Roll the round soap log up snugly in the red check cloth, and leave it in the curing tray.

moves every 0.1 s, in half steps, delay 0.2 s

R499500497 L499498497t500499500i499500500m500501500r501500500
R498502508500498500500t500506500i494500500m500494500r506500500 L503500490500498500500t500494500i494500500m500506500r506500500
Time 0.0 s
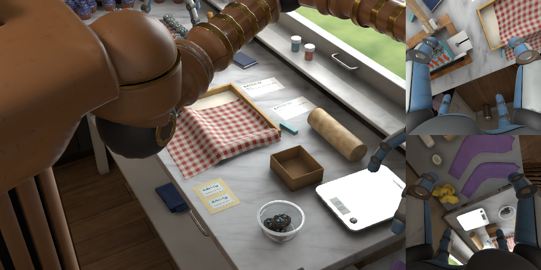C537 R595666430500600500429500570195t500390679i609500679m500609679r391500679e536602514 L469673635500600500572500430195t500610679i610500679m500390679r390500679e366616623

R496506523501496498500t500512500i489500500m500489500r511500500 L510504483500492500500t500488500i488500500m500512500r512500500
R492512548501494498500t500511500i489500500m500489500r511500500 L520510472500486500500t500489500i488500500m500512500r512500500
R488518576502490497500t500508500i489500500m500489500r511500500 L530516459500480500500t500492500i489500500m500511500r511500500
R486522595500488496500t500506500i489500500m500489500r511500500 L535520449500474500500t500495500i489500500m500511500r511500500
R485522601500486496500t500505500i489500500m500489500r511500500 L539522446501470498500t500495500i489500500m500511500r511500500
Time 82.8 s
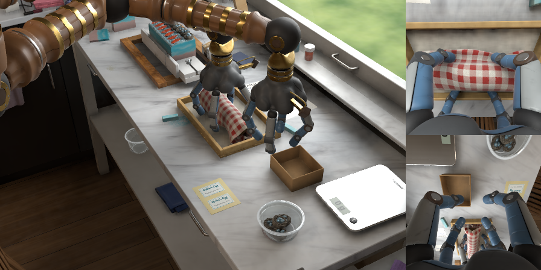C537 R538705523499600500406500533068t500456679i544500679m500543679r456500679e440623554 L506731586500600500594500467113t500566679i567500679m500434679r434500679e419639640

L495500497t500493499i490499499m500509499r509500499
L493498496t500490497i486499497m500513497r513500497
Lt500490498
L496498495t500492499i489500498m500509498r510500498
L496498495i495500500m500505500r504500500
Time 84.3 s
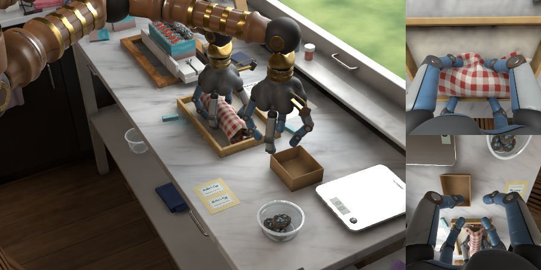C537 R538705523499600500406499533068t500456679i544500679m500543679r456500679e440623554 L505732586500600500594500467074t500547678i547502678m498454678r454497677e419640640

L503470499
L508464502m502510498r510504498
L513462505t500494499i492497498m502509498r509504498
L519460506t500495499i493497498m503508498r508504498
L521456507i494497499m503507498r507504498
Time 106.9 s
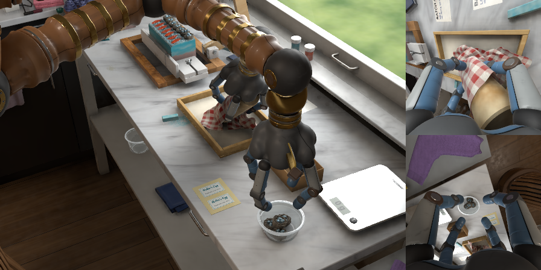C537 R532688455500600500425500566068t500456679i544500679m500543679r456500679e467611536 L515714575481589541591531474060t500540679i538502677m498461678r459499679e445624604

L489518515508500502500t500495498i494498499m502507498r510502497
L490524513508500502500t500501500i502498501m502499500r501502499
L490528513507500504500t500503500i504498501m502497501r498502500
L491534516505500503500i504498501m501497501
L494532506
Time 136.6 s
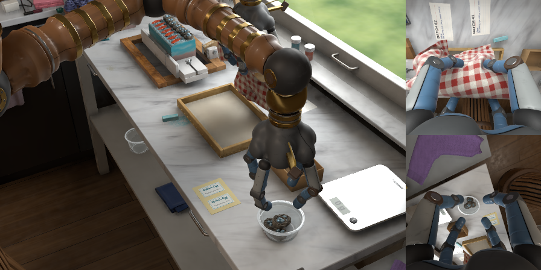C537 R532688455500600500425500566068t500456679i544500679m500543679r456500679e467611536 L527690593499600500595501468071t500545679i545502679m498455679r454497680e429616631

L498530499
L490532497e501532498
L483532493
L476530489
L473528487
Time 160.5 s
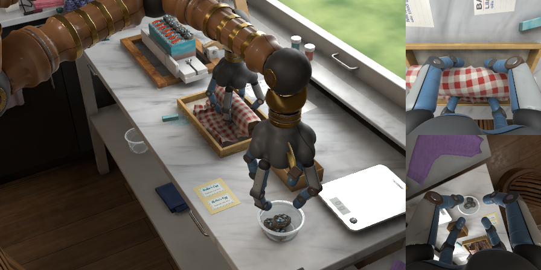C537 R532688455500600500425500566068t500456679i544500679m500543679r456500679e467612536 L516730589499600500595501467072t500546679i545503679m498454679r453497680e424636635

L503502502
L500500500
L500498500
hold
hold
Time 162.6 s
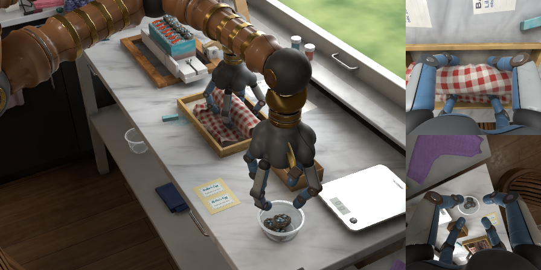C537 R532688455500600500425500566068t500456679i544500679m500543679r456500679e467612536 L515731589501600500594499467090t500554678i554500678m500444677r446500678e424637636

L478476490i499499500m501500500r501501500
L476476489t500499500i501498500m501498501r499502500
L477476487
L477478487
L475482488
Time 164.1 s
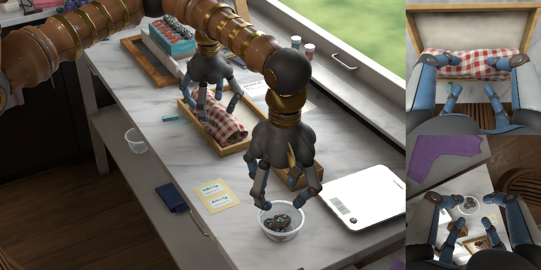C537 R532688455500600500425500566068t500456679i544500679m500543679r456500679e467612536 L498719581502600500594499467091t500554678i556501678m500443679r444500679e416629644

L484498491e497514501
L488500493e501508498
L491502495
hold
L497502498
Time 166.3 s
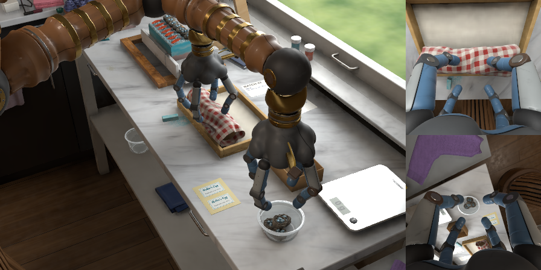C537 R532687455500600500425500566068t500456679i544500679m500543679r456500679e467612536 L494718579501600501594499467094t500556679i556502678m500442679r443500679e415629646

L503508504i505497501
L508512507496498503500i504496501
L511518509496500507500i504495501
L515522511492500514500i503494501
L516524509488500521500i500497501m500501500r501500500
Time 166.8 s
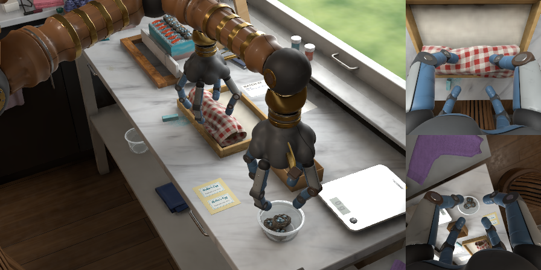C537 R532687455500600500425500566068t500456679i544500679m500543679r456500679e467612536 L496719580499600500595500467104t500562678i562503678m500438679r438500678e416630645

L515524506487500527500t500496500i493500500m500506500r506500500
L510522503485500531500t500493499i488502498m500510498r510500498
L504520500486498529500t500493499i487501498m500511498r511500498
L501518498488500525500i492500499m500507499r506500499
L499510497492500514500t500493499i489499499m500509499r509500499
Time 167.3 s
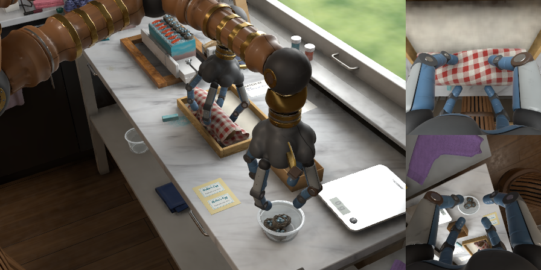C537 R532688455500600500425500566068t500456679i544500679m500543679r456500679e467612536 L499726582476596488592519466093t500558678i558500678m500445678r445500677e423637637

L497508498497500505500t500492499m501509499r509501499
Li490499498m501510498r510502498
L498506499t500493499i490498498m502510498
Lt500493499r510503498
L498508499m502511498
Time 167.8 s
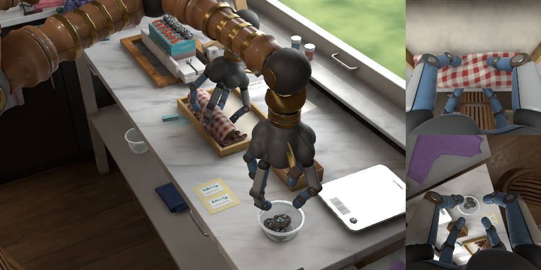C537 R532687455500600500425500566068t500456679i544500679m500543679r456500679e467612536 L500727582467593484590526465087t500554678i553502677m498448678r448497677e427640631

L500508500t500493499i491498499r511504499
Lm503511498
Lm504512498
Lt500493499i491497499r512504498
hold
Li491497498
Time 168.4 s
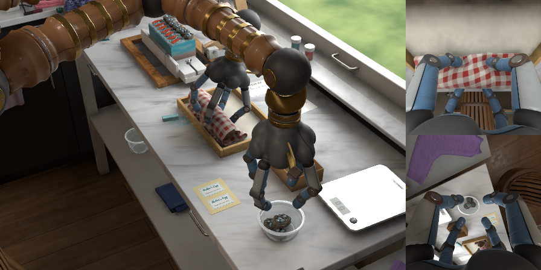C537 R532688455500600500425500566068t500456679i544500679m500543679r456500679e467612536 L500727582467593483590526465085t500553678i550503678m496448678r447496678e428640630

Lt500492498m504513497r513505497
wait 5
L498506499501500498500
L502504501502500497500
L507502504506500494500
L510500506507500492500
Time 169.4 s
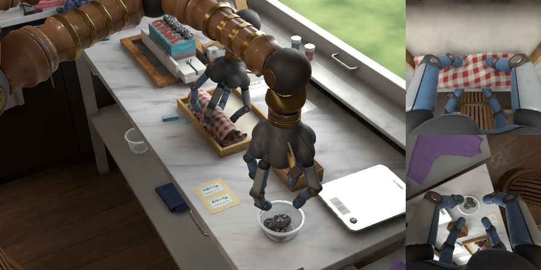C537 R532688455500600500425500566068t500456679i544500679m500543679r456500679e467612536 L500727582467593483590526465085t500552678i550503678m496447678r448495678e428640630

L514500508505500491500
L517502510505500491500
L517502510506500490500
L517500510506500490500
L514500508505500491500t500494499i492496498m505511498r512506498
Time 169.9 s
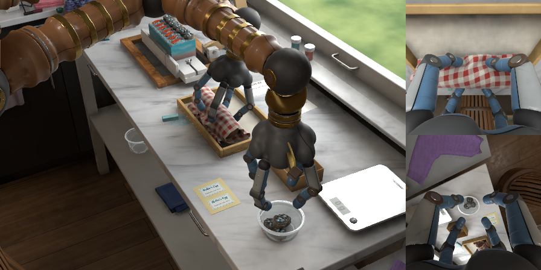C537 R532687455500600500425500566068t500456679i544500679m500543679r456500679e467612536 L504727584472595487591522466083t500551678i549504678m495448678r448494678e428638630

L510502506504500493500r511506498
L505502503
Lt500498499i496496499m505506499r508507499
Lt500502501i502495501m505501501r503507501
Lr502507501
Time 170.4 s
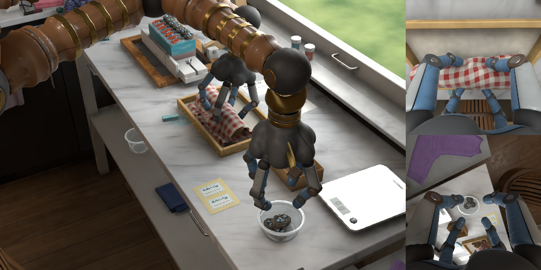C537 R532687455500600500425500566068t500456679i544500679m500543679r456500679e467612536 L508726585477597489592518466080t500550678i549504678m495450678r448493678e428637631

Lt500500501i500495501m504502500r504507500
Lt500499500
Lm503503499r504506499
hold
Lt500497499i495497499m503506499r507505499
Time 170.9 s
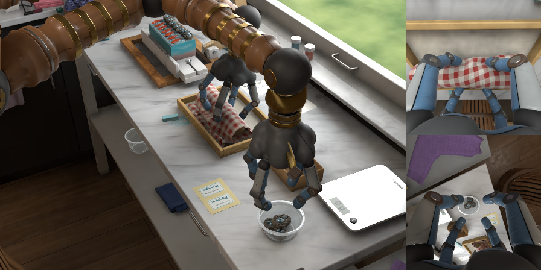C537 R532688455500600500425500566068t500456679i544500679m500543679r456500679e467612536 L508726585478597489592518466084t500552679i552503679m497448679r447494679e428637631

Lt500493498i490497498m503510498r512505498
Lt500491498i487497497m503514497r515505497
L497502501
L496502500
L497502501502498497500t500492498i488495497r515507497
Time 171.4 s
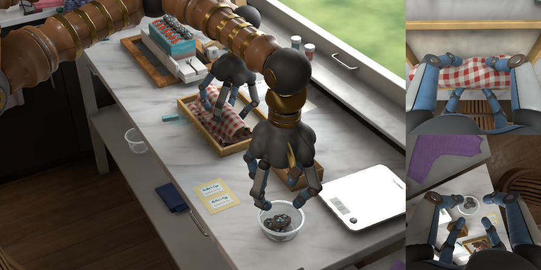C537 R532687455500600500425500566068t500456679i544500679m500543679r456500679e467612536 L508727586478597490593518466082t500551679i551504679m496450679r448494679e428637631

Lt500491498m505513497
L501502503504498493500
L505502503506498490500i488494497
L510502508508498486500m505513496r515508496
L514504508510498483500t500491497
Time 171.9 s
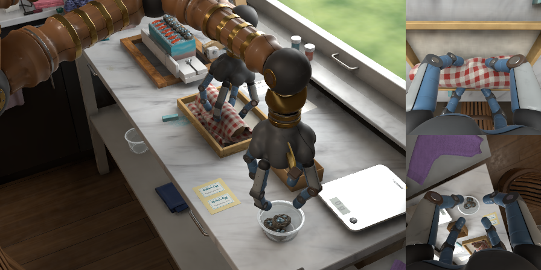C537 R532687455500600500425500566068t500456679i544500679m500543679r456500679e467612536 L508726586482598491594515468079t500550679i549506678m495451679r449492678e427636632

L516504509512500479500
L516504509511500476500r514508497
L517504510512498475500
L517504510512498475500
L517504510511500476500
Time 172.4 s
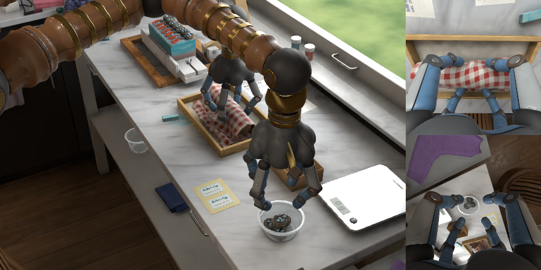C537 R532687455500600500425500566068t500456679i544500679m500543679r456500679e467612536 L512726588497600498595503469079t500550679i548506678m494451679r450492678e424634636

L516504509511500481500
L516506509510500483500r514508497
L514506508508500486500
L510504508506500490500
L506504506505500491500
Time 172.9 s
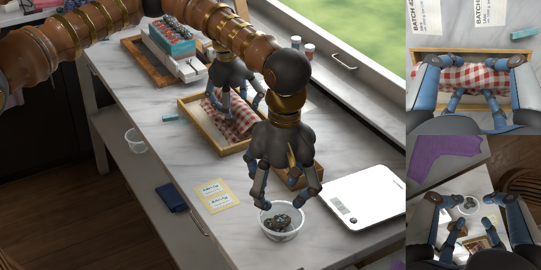C537 R532687455500600500425500566068t500456679i544500679m500543679r456500679e467612536 L518726590517598508594487469079t500550679i548506678m494451678r450492678e421631640

hold
hold
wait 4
L498498499500500500500
hold
hold
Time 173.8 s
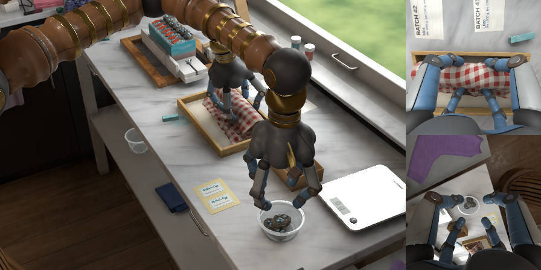C537 R532687455500600500425500566068t500456679i544500679m500543679r456500679e467612536 L519726591520597510594484469079t500550679i548506678m494452678r450492678e420631640

hold
L497498498500500500500
hold
L498498499
hold
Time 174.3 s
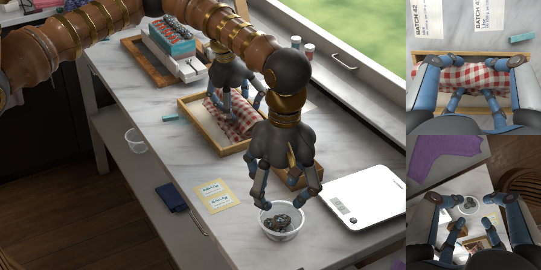C537 R532687455500600500425500566068t500456679i544500679m500543679r456500679e467612536 L519726591520598509594484469078t500550679i548506678m494452678r450492678e420631640

Li489496497m504513497r514505497
L500500500501500498500t500493498i492496497m504510497r511507497
L502504501t500500499i500496499m504501499r502507499
L503506504501502498500t500508500i509494500m504491500r492508500
Lt500509500i512494501m506488501r490507501
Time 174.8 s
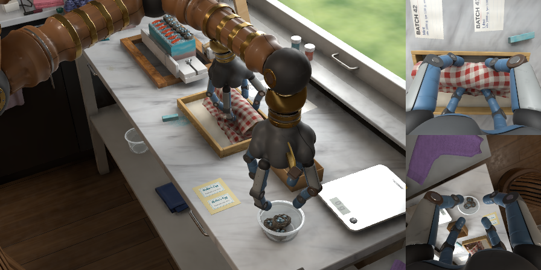C537 R532687455500600500425500566068t500456679i544500679m500543679r456500679e467612536 L519726591520597510594484469078t500550679i548506678m494452678r451492678e420631641

Lt500509501i511494501m506488501r490507501
L498498499502502501500t500504501i508496501m503494501r493504501
L498494499t500501500i502499500m501498500r497501500
L498494499499502502500i499501500r500499500
L500494500
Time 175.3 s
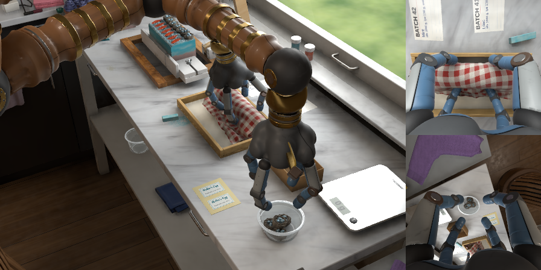C537 R532688455500600500425500566068t500456679i544500679m500543679r456500679e467612536 L519727591520597510593484467101t500561679i562499679m501440679r439501679e420631640

L503494502r501500500
L508490502499500502500r501500500
L510488503
L511486504499500502500
L511488504498500503500
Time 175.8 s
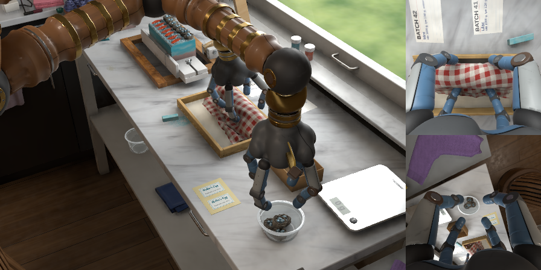C537 R532687455500600500425500566068t500456679i544500679m500543679r456500679e467612536 L521725592519598509593485467101t500560679i560500679m501440679r439500679e421631640

L510488506498500503500
L509486505500500504500
R497500505 L510482506499500506500
R494500515500496500500t500502499m500498499 L513480505496500507500
R489504540500490500500t500506499i496500500m500494499r505500500 L516482509496500507500m500501500
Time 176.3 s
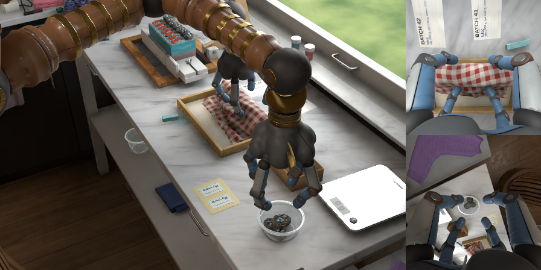C537 R532688455500600500425500566068t500456679i544500679m500543679r456500679e467612536 L524722593515599507594488467101t500560679i560500679m500440679r440500679e423629637

R484510574500484500500t500506500m500495500 L517484510496500507500
R480514597498480499500i496500500r505500500 L517486510496500507500
R479514607498476499500t500501500i499500500m500499500r502500500 L519490511497500505500m502502500
R479514607500476500500t500504498i494500498m500494498r506500498 L514488508498500503500t500494500i494500500m501507500r506501500
R480516606502476501500t500500499i498500500m500499500r501500500 L508478507501500503500t500488500i488500500m502512500r512500500
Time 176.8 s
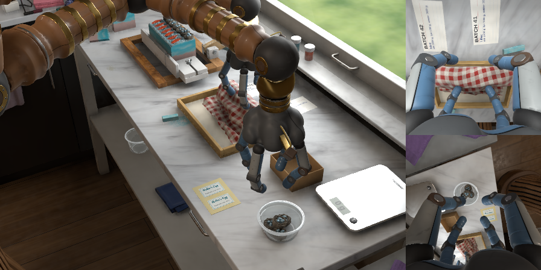C537 R529690474501600499417501555057t500462679i540500679m500538679r461500679e456613545 L529718596507600503594494467103t500560679i560500679m498438679r439500679e428628633

R478516605502478501500t500499500 L492472502499500502500t500488500i488500500m500513500r512500500
R479514603500478500500t500498501r498500501e435518530 L470468504498500503500t500488500i488500500m500513500r513500500
R478514602500482500500 L448472508498500503500t500488500i488500500m500513500r513500500
R478516597502490501500m500501500 L429480508498500503500t500498499i497500499m500503499r503500499
R480516594 L423490507498500503500t500495498i492500497m500508497r508500497
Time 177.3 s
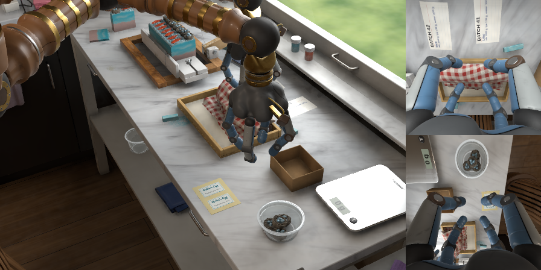C537 R524695504500600499407501536055t500462678i538500678m500537679r463500679e435615556 L527711598504600502594497467071t500545679i546500679m500454679r454500679e428626633

R481518592 L426498505498500503500t500497500i496500500m500504500r504500500
R482520591 L432504503t500498500i497500500m500504500r504500500
R483520589 L436508501t500497499i495500498m500506498r506500498
R481518588 L439510498t500501500i501500500m500499500r499500500
R480518590 L444512498t500498500i497500500m500503500r503500500
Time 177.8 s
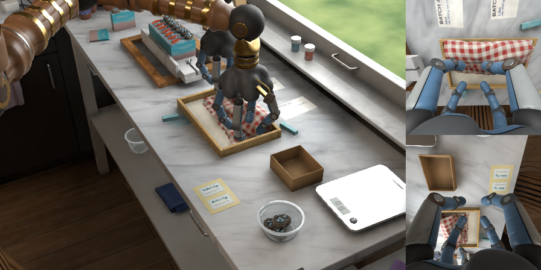C537 R519700531500600499406500533056t500462679i538500679m500538679r463500679e420618561 L507710600502600501594498467057t500539678i538500678m500462678r462500678e415623646

R482520586 L459508500t500501502i502500502m500498502r498500502
R482522577 L479504497t500500501i499500500m500501500r501500500
R484526562 L493500496t500496499i494500498m500507498r506500498
R487530548 L499498497501500503500t500499500i501500501m500499501r498500501
R490528534e496524500 L499498497t500501500r497500501
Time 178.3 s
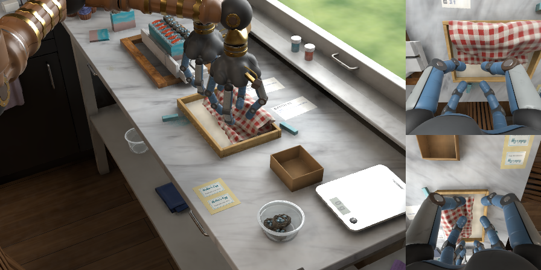C537 R514706553500600499406500533056t500462679i538500679m500538679r463500679e411621563 L496713601502600500594498467055t500538679i537500678m500463678r464500678e406623653

R492520523e498526499
R493510512e503514499 Lm500498500
R496504503e503504499
hold
hold
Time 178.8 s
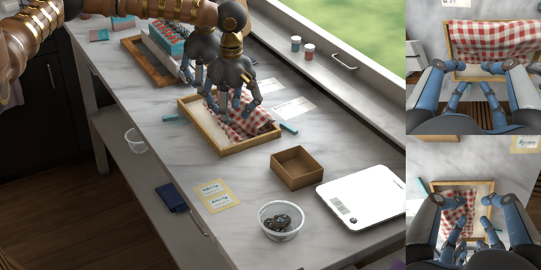C537 R512713563500600499406500533056t500462679i538500679m500538679r463500679e408625563 L496713601501600501594499467056t500538679i537500679m500463679r462500679e407623652

hold
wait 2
R501498494 L500498496
hold
L500498496
hold
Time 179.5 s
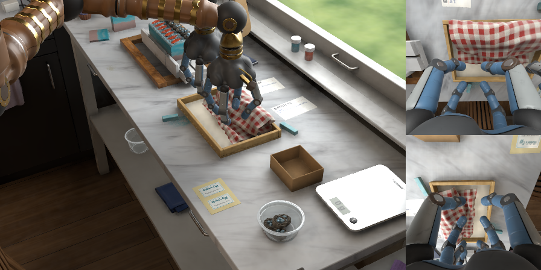C537 R512713563500600500406500533056t500462679i538500679m500538679r463500679e409625563 L496713601501600501594499467056t500538679i537500679m500462679r462500679e407623652

hold
R497506496 L497506498497500501500
R497518496501500503500 L497516498
R496532495502500505500 L494530499496500503500
R496542495502498505500 L492540498494500503500
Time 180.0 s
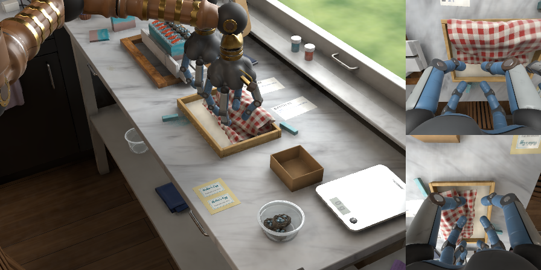C537 R512714563500600500406500533056t500462679i538500679m500538679r463500679e409626563 L496714600500600499594499467056t500538679i537500679m500462679r462500679e407624652

R496544495503498504500 L492544498494500503500
R496540495503500504500 L494540499495500502500
R497536496503500504500 L495534497
R499530497 L497530496
R499522497 L499524497
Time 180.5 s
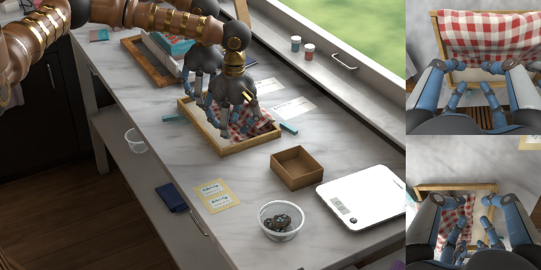C537 R511724562495600501406495532056t500462679i538500679m500538679r463500679e412630563 L494724600498600494594500467056t500538679i537500679m500462679r462500679e406631653

R499518497 L499518497
R501512498 L501510498
R501506498 L501506498
hold
hold
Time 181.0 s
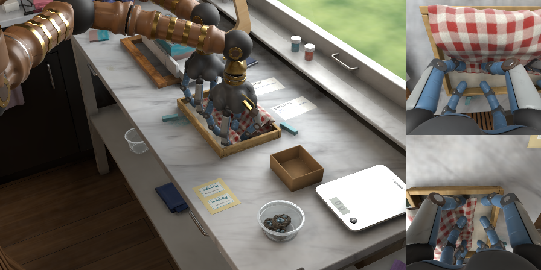C537 R512731562494600502406494532056t500462679i538500679m500538679r463500679e414634562 L494731601498600494594500467056t500538679i537500679m500462679r462500679e406635652

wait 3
R499502497 L499502497
R498506499 L499506497
R497508498 L497506496
R497508498 L497508496
R497508496
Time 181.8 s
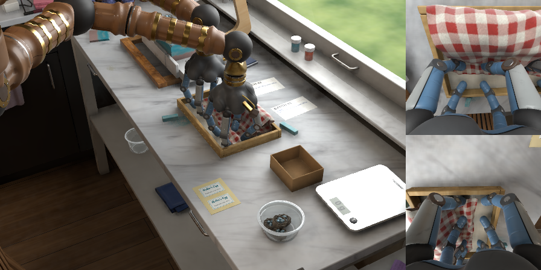C537 R512732563495600502406494532055t500463678i538500679m500538679r463500679e414634562 L494732601498600494594500467056t500538678i537500679m500462679r462500679e406636652

Rt500499501 Li502500501
R499508497
Ri500500501 L498506495
Li503500502
R497508498t500498502 L497506496i503501502
hold
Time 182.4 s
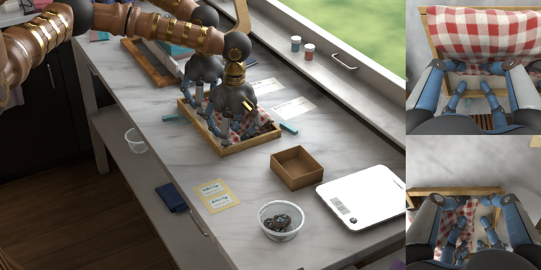C537 R512732563495600501406495532054t500464678i538501679m500538679r463500679e414635562 L495732601499600495594500467056t500538678i536500678m500462679r462500679e407636652

Rt500497502 Li504501502
Li504501503
Ri500499500
Rt500501501i496499500m500497500r503500500 Lt500498500i502501502m500503500r502500500
R498510499t500508500i491499499m500492500r508500500 L500508496t500492500i495501501m500508500r508500500
R499508502t500506500i495500499m500494500r505500500 L503508495496502503500t500489500i490500501m500512500r512500500
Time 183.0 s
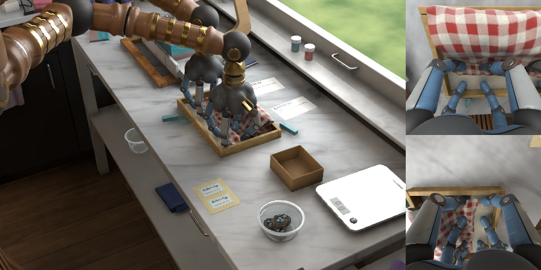C537 R512732562496600501405496532054t500464679i537500679m500538679r463500679e414635562 L494732601499600495594500467056t500538678i536500678m500462679r462500679e407636652

R498508503t500509496i486500494m500486494r514500494 L504506493t500497499i496501499m500506498r506500498
R498508503503500504500t500516492i474500487m500474487r526500487 Lt500488494i483501492m500519491r519500491
R498506503t500520489i468500481m500469481r532500481 L501506494t500480489i472501485m500530483r529500483
R499504502503500504500t500514493i478500487m500478487r522500487 L503504495497500501500t500478489i471500484m500529483r529500483
R499502502t500509496i488500494m500489494r512500494 L503500495t500488494i483500490m500517490r517500490
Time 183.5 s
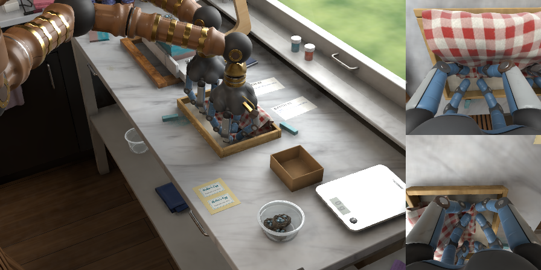C537 R512733564495600502406494532014t500481672i515500671m500515671r485500671e414635562 L496733600498600494594500466025t500524675i521500673m500480674r480500674e407636651

R499504502t500508496i490501495m501490495 L501502494t500492496i489499494m500512494r512500494
R499508502t500508496i490501495r510500494 L501506494t500494497i491499495m500510495r510500495
R499510502t500509496i489501494m500488494r512499494 L503508495t500492496i490499494m500512493r512500493
R499510502t500510495i488501493m500487493r513499492 L502508497t500490495i487499492m500515491r514500491
Ri487501492m500486492 L502508497t500490495m500515490r515501491
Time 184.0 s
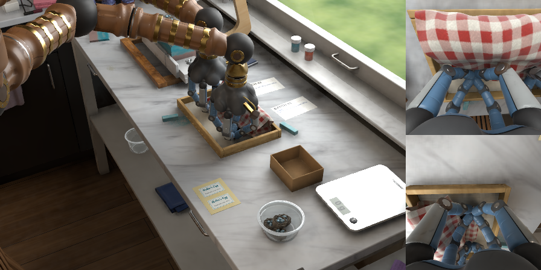C537 R512734565494600503406493532006t500485672i509499669m500511669r490501669e416635561 L497734599498600493594500466006t500515672i509501669m500490670r490500670e408637650

Rt500511494i486500491m500485491r515499491 Li487499492m500516490
Li486499491r516501490
R501510503 L502508497t500490494m500517489
R500510504501500503500t500512494m500484491r515499490 L505510496
R500510504i485500491 L505508496
R500510504t500512493m500484490r516499490 L505508496t500490495
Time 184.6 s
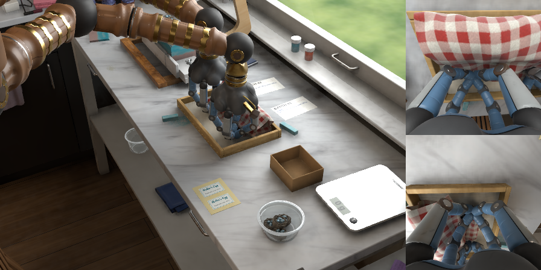C537 R512734565494600503406493532006t500485673i509500670m500511670r490501670e416635561 L497734599498600493594500466005t500514672i509501669m501489671r490499670e409638650

R500510504t500512493 L505508496
R499510506t500513493i484500490m500483489 L505508496i486499491
R501510507r517499489 L506508494m499519488r517502489
Ri484500489m500482489 L506508494i485500490
R499510502t500513492 Lt500490495
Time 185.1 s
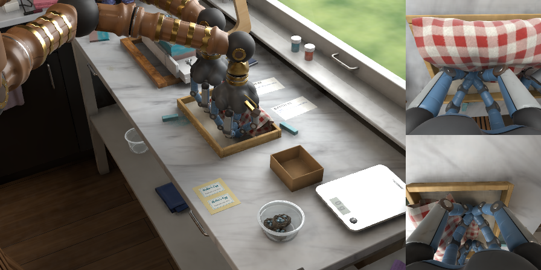C537 R513733567493600503406493533006t500486673i508500670m500511671r490501671e417635561 L498734599498600493594500466003t500512672i509500670m501489671r490498671e410638649

R499510502i483500489r518499488 L502508497
Rm500481488 L502508497499500502500t500490494m499520487
Lt500490494i484500490r518502488
Rt500514492
Li484500489
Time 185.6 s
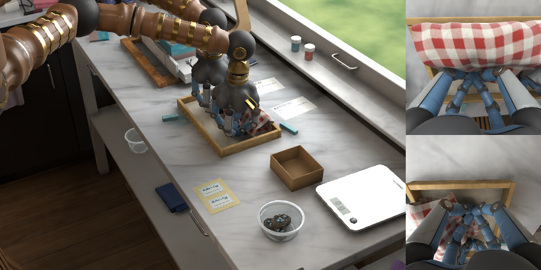C537 R513733568493600503406493533006t500486674i508500671m500511672r490501671e418635561 L499734599498600493594500467003t500511672i509500670m501489672r490498671e411638648

hold
R498510499i483500488m500480487
hold
R497506498500500500500 L499506497502500501500
R497502498499500497500 L497500496503500499500
R493496496497500496500r519499487 L496494495505500498500m499521487
R489486496498500495500 L492486493505500498500t500488493i483499489
R490480494498500495500t500515491i482500488 L490478492505500498500m499520486r519501487
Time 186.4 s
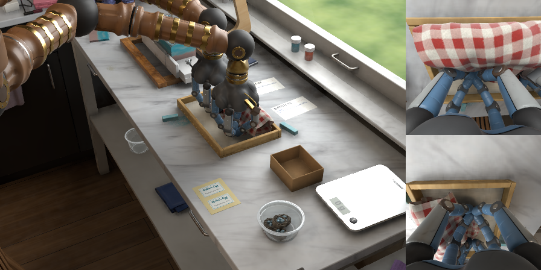C537 R513733568494600502406494533006t500486674i508500671m500512672r490501672e416635561 L499734598498600494594500467003t500512673i508501671m501489672r491499672e411637648

R490480492497500494500 L491476495506500497500m499520486
R493486496 L494482494505500498500t500487492i482498488m499521486
R497494498499500497500i482500487m500479486 L496490495
R499498497t500516490r520499486 L500494496502500501500t500486491r520500486
L499498497
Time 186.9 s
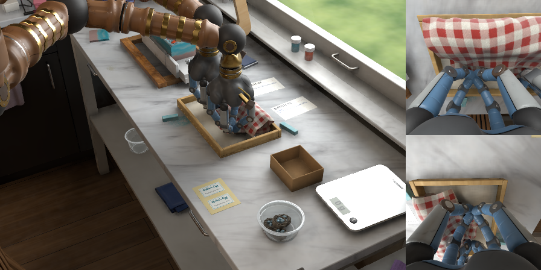C537 R511729567499600500406499533006t500486675i508500672m500511672r490501672e410633563 L498729598500600499594500467003t500513674i508502671m501490673r491500672e410633649

Li482498487
hold
hold
L499498497
hold
R497500498
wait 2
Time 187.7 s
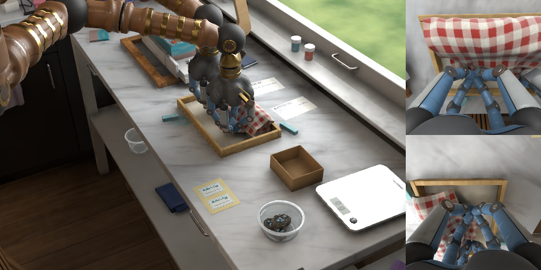C537 R511729567500600500406500533006t500486675i508500672m500511672r490501672e410633563 L498729598499600500594501467003t500513674i508502672m501490673r491500672e411632649

hold
R496498495 L496496495
R492496493 L492496493
R488492493 L487494490
R485492489 L483492490501498498500
R482492488 L481492489
